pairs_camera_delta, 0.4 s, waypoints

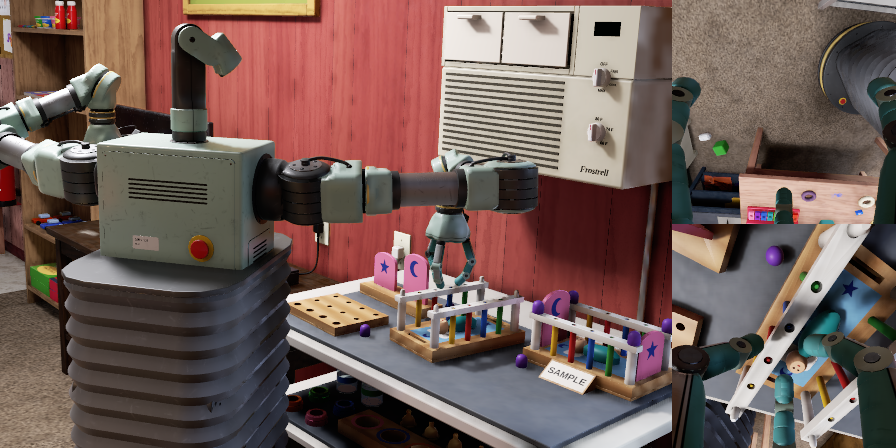R 238 119 1859, -2 97 23, 52 21 -83, 39, tips 0 -28 146, 24 14 146, -24 14 147. L -540 -86 2001, -2 97 22, 97 8 -25, 142, tips 0 82 147, 71 -41 147, -71 -41 147. Base. Camera 669, 2 -97 -23

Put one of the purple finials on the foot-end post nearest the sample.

R: position x=+14 y=-12 z=+40 rotation rx=-3.5 ry=-1.6 rz=+0.0 grip=-9 thumb thumb_x=+0 thumb_y=+4 thumb_z=+0 index index_x=-4 index_y=-3 index_z=+0 middle middle_x=+4 middle_y=-3 middle_z=+0 | L: rotation rx=+0.0 ry=+0.0 rz=-0.1 | base forward=+0 left=+0 turn_left=+0.0
